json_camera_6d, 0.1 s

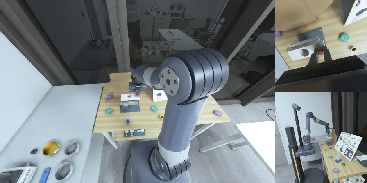R -1 24 681, -1 59 80, 100 -6 6, 19. Base. Camera 1497, 0 -67 -74
{"arm": {"position": [-0.001, 0.024, 0.681], "rotation": [-0.084, -0.802, 0.591, 0.996, -0.060, 0.061], "gripper": 0.019}, "base": [0.000, 0.000, 0.000]}

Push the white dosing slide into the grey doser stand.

{"arm": {"position": [-0.001, 0.023, 0.686], "rotation": [-0.083, -0.802, 0.591, 0.996, -0.057, 0.063], "gripper": 0.000}, "base": [0.000, 0.000, 0.000]}
